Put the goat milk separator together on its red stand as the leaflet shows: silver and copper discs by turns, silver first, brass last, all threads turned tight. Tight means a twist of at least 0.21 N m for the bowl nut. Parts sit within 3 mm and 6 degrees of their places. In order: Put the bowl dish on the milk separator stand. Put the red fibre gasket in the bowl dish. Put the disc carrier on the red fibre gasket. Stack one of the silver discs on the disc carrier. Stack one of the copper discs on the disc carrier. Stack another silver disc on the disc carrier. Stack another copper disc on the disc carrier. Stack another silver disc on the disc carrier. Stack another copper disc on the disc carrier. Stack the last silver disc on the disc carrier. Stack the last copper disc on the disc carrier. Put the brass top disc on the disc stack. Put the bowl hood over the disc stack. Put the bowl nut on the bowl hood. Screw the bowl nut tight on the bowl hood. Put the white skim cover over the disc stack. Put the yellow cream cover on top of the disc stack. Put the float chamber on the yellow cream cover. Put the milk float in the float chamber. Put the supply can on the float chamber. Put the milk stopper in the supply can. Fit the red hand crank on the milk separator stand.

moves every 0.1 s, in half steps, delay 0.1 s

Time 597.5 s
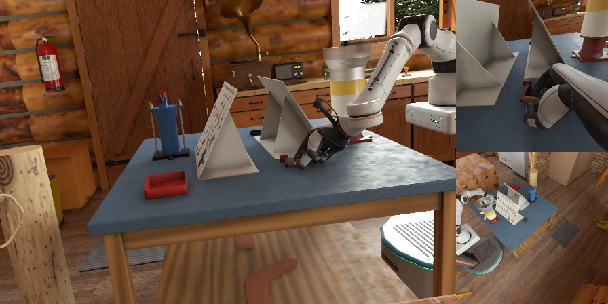C514 R544593557434574512514497599008t524546655i525588657m509562605r486557593l471555584e650500580

Rt500502500i500495500
Rt500502500i500495500
Rt500503500i500498500
Rt500504500i500501500
Rt500500499i500498499
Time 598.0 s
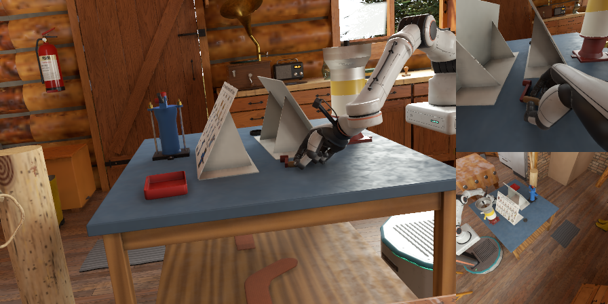C514 R544593557434574512515497599003t524549655i525584657m509562605r486557593l471555584e650500580

Rt501503498i501493497m500500497r499501498l499501498
Rt501507496i502489495m500499495r500500496l500500496
Rt501509496i502489495r500500496l500500496
Rt501511495i502489495m500500495r500500496l500501496
Rm500500495r499500496l500501497
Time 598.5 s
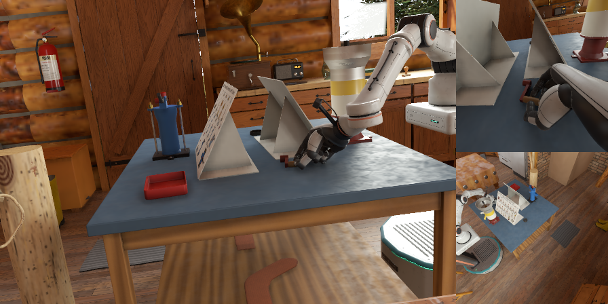C514 R544593557434574512514497599002t524548655i526582657m509561599r486557588l471556579e650500580

Rm500500496r499501496l500501497
Rm500500496r500501496l500501497
R500498500m500500496r500501496l500501497
R500482500m500500496r500501496l500501497
R498454500506496503500m500501497l500501497
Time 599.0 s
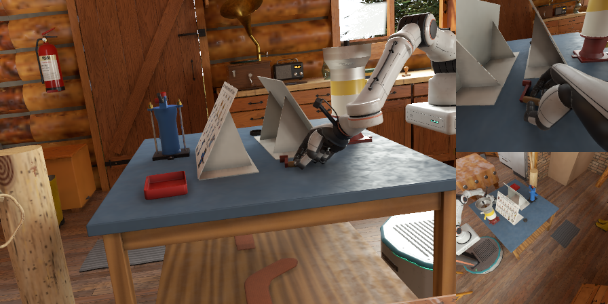C514 R544592557433574512514497599002t524548655i525583657m509561593r486558583l470558575e650500580

R497422495517486497500t501509496i502491495m500502498r499502498l500501498
R497402493524478490500t501510496i502490495m500502498
R497392493529474485500t501511495i502489494r499502499
R497388495532474483500r500502499
R498388500532476483500
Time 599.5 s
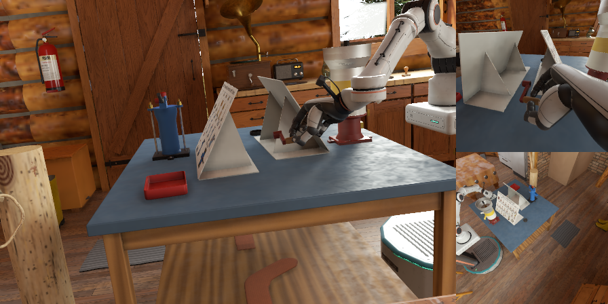C514 R543570555438577514494478597003t524548655i525583657m509564589r486560580l469559572e654489582

R499388504529478485500
R501388508529482485500
R503388515527484485500
R506392523523488484500
R510394536520494481500
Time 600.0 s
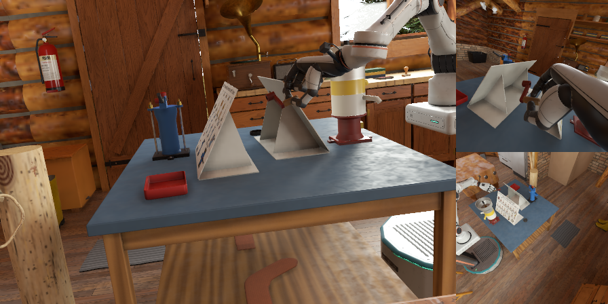C514 R543537559449582525469455584003t524548655i525583657m509564589r486561580l469559572e660473589

R514400547516498479500
R519410561508504477500
R523420573501508474500
R529434585496512469500
R531448595492516466500
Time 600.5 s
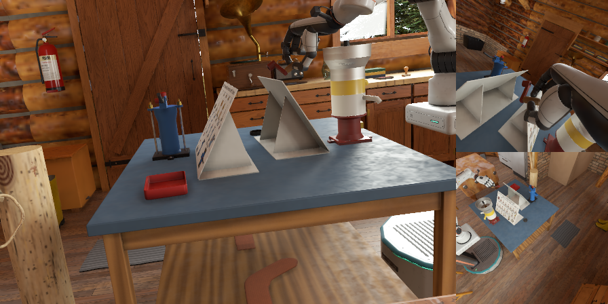C514 R549516573468590531461458582003t524548655i525583657m509564589r486561580l469559572e663464597

R532466602488518463500
R531482605485516459500
R531498607482514456500
R529512609480514454500
R524528610477510451500
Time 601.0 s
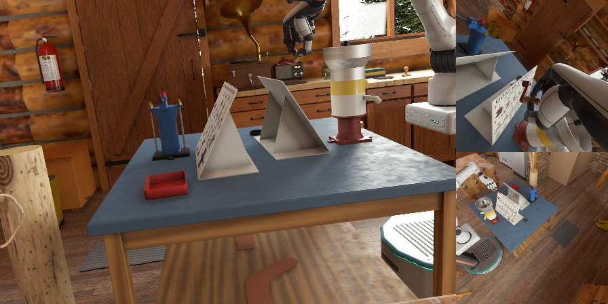C514 R561511603513598517463489592003t524548655i525583657m509564589r486561580l469559572e661457613

R519542607475504451500
R517552607472500452500
R518558603468498455500
R523558596465498459500
R530562591463498461500
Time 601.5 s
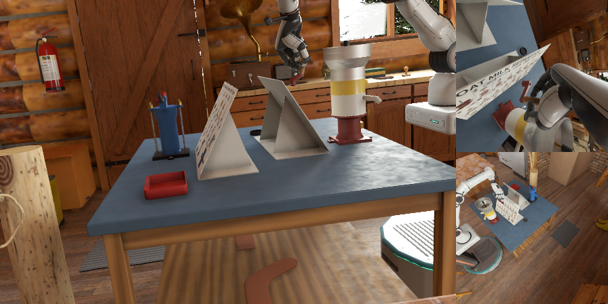C514 R568525629554583489468533589003t524548655i525583657m509564589r486561580l469559572e650461629

R535562586460498464500
R542564583455498467500
R547560574454498471500
R552562571452500473500
R555558563452502475500
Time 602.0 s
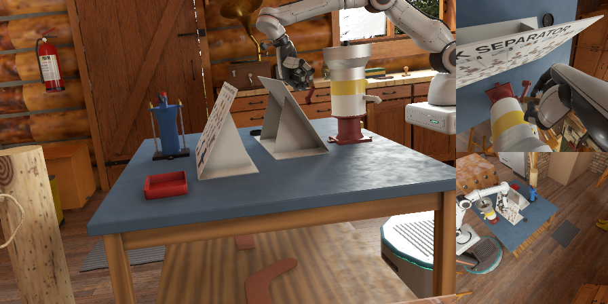C514 R582541649576551460483576563003t524548655i525583657m509564589r486561580l469559572e644467647

R560558560451502479500
R563558554448502482500
R566558551448504486500
R563552546449506491500
R560544540452506495500
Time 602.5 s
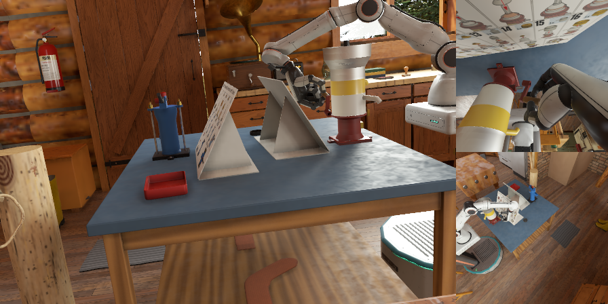C514 R597554661580516442498597523003t524548655i525583657m509564589r486561580l469559572e642473661

R546532527464506497500
R529520518476506500500
R517510509486504499500
R511504504
R506502501
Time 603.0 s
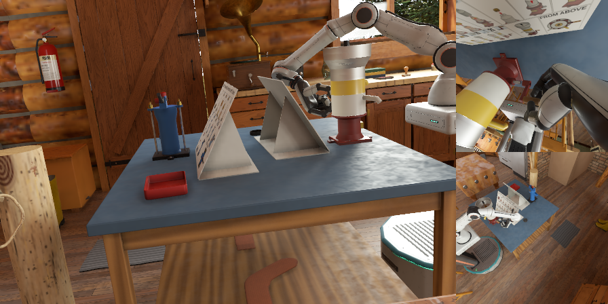C514 R606560666577497437500600496003t524548655i525583657m509564589r486561580l469559572e642479673

hold
hold
R502498498
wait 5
R503498496
hold
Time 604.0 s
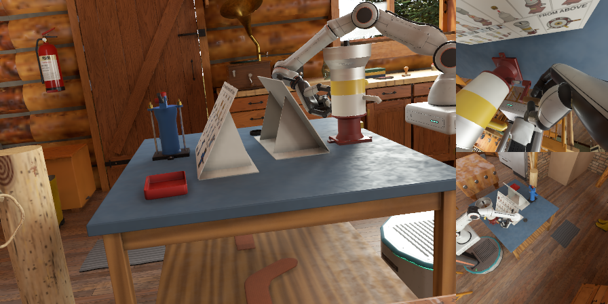C514 R606560666577498437500600497003t524548655i525583657m509564589r486561580l469559572e642479673

hold
hold
R500498488500500502500
R502498478
R503496474502500502500
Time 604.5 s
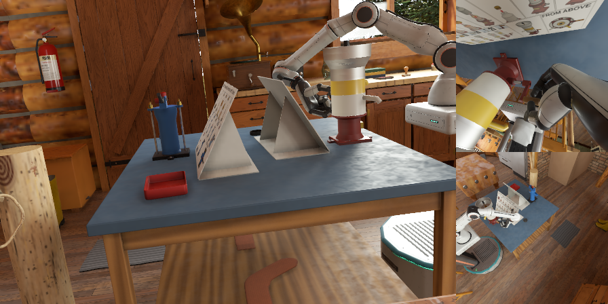C514 R606560664578498437500600497003t524548655i525583657m509564589r486561580l469559572e642477671

R504496478
R503498486
hold
hold
Rt502510496
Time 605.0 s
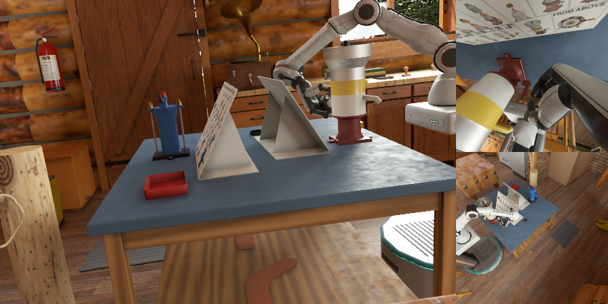C514 R607560661577499437499600497003t524548655i525583657m509564589r486561580l469559572e643476670

R502498498
R503498486
R505498472
R505498471
R504498476
R503500486
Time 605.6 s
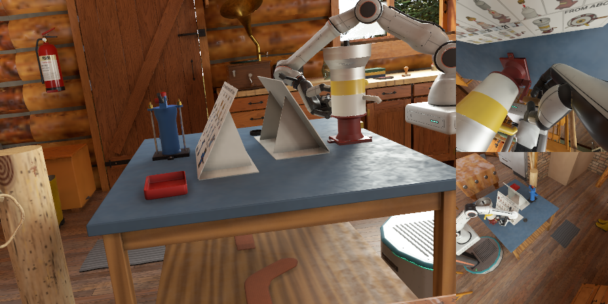C514 R607560655577499437499600497004t524547655i526582657m509564589r486561580l469559572e643474667

hold
hold
Rt501506498i501495498
Rt500501500i500500501
Rt500499500i500501500
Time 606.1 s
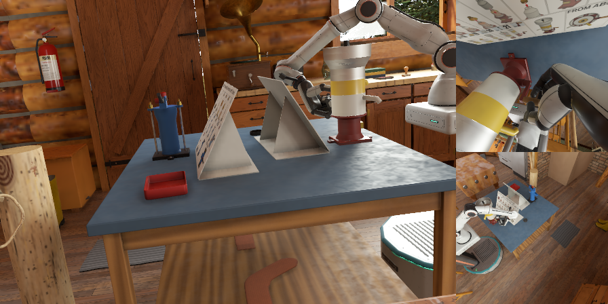C514 R607560655577499437499600497004t524547655i526581657m509564589r486561580l469559572e643474667

Rt500498500i499502500
Rt500497500i499503500
Rt500495500i499507500m500499505r500499502l500498503
Rt500496499i499508499m500499508r500495505l500498505
Rt500499499m500500508r500497508l501496506
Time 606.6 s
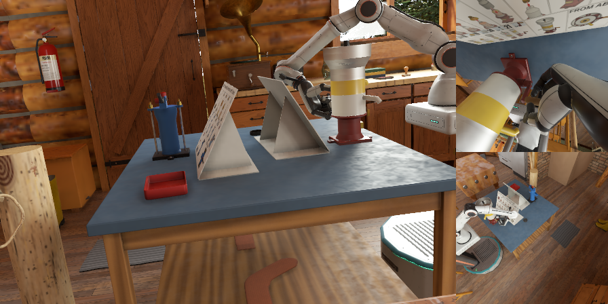C514 R607560654577499437499600497013t524542655i525589657m509563594r486559582l469557575e643474667

Rm500500508r500499505l501498507
Rm500499507r500500503l500500505
Rm500500503r500500503l500501504
Rm500500503r500500503
Rr500500503l501500502
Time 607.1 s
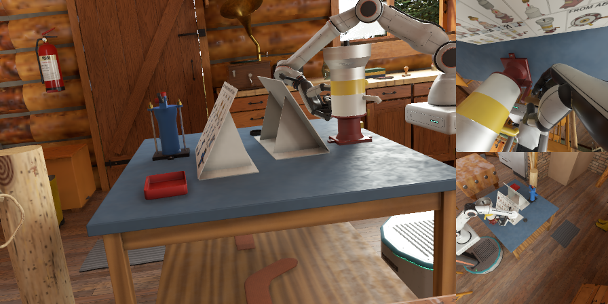C514 R607560655577499437499600497013t524542654i524592656m509562603r486557590l469556583e643474667

Rr500500503
Rr500500503
R495498505
R483498515
R467500526
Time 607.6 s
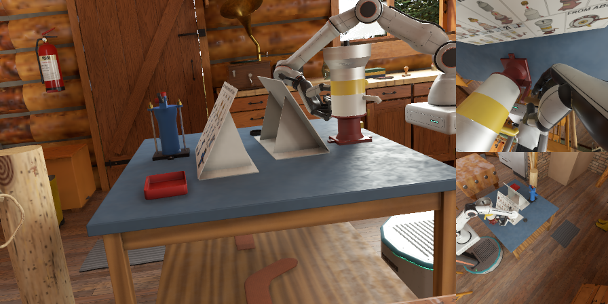C514 R605560656577499437499600497013t524542654i524592656m509562605r486557594l470556584e642475668

R452500540
R449482545500502502500t500494500i499506500
R462450542501504506500t499489502i498511502
R477424547506506513500t499490502
R486416554510510522500
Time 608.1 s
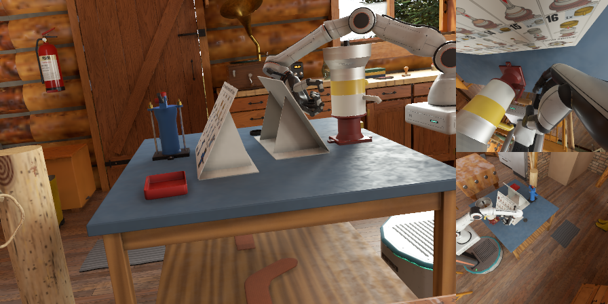C514 R594551668576505435493600500028t523533656i523601658m509562605r486557594l470556584e640482672

R489420557511512527500i500501500
R493434550510510522500
R496458532508506514500
R500482512503502507500
hold
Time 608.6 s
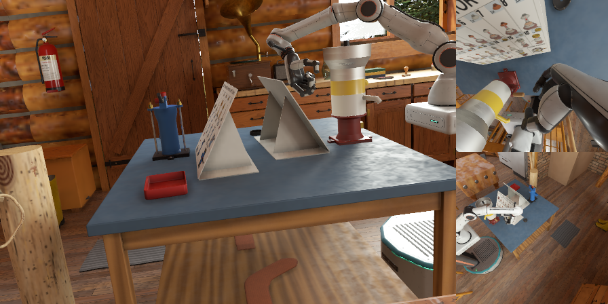C514 R591538679568523431477597510030t523531656i523602658m509562605r486557594l470556584e648473674

hold
hold
hold
hold
hold
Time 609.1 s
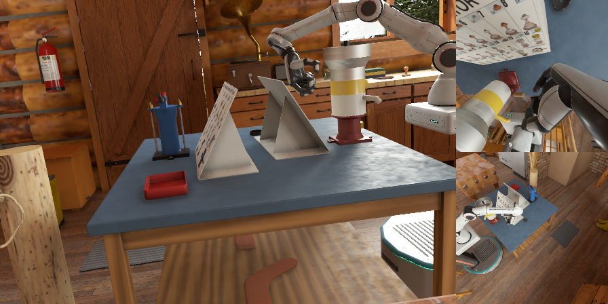C514 R591538679568523431477597509030t523531656i523602658m509562605r486557594l470556584e648473675

hold
hold
hold
hold
hold
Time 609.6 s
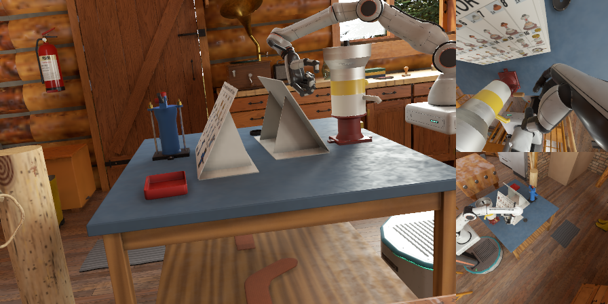C514 R591538679568523431477597509030t523531656i523602658m509562605r486557594l470556584e648473675

done
